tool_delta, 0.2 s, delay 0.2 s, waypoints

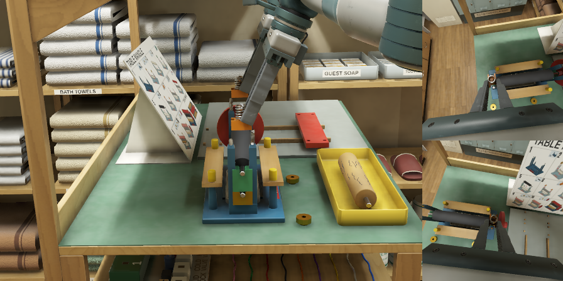R 68 290 1297, -42 91 1, 3 0 100, 22. L 59 291 1048, -42 91 2, 4 0 100, 22. Base. Camera 504, -1 31 95, 100 4 0

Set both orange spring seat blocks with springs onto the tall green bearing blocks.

R486501532500501500479 L487500531500500499479 B500500500
